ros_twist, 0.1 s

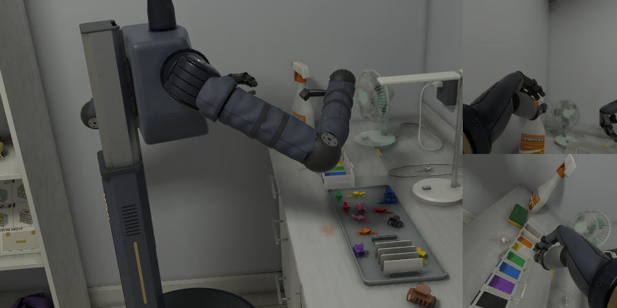R 527 -9 127, 8 2 -100, 28 96 5, 0, tips 14 40 124, 24 52 126, 6 54 125, -10 42 56, -22 42 51. L 354 242 231, 89 -43 -13, -32 -40 -86, 15, tips 15 -32 124, 21 -62 125, 4 -62 125, -13 -62 121, -28 -64 109. Base. Camera -164 -1438 753, 23 89 -39, 96 -28 -8

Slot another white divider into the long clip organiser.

right_twist: {linear: {x: 0.026, y: 0.165, z: -0.013}, angular: {x: 0.04, y: -0.06, z: -0.04}}
right_gripper: {position: 0.000}
right_thumb: {thumb_x: 0.000, thumb_y: 0.000, thumb_z: 0.000}
right_index: {index_x: 0.000, index_y: 0.000, index_z: 0.000}
right_middle: {middle_x: 0.000, middle_y: 0.000, middle_z: 0.000}
right_ring: {ring_x: 0.000, ring_y: 0.000, ring_z: 0.000}
right_little: {little_x: 0.000, little_y: 0.000, little_z: 0.000}
left_twist: {linear: {x: 0.000, y: 0.000, z: 0.000}, angular: {x: 0.00, y: 0.00, z: 0.00}}
left_gripper: {position: 0.015}
left_thumb: {thumb_x: 0.000, thumb_y: 0.000, thumb_z: 0.000}
left_index: {index_x: 0.000, index_y: 0.000, index_z: 0.000}
left_middle: {middle_x: 0.000, middle_y: 0.000, middle_z: 0.000}
left_ring: {ring_x: 0.000, ring_y: 0.000, ring_z: 0.000}
left_little: {little_x: 0.000, little_y: 0.000, little_z: 0.000}
cmd_vel: {linear: {x: 0.000, y: 0.000}, angular: {z: 0.00}}
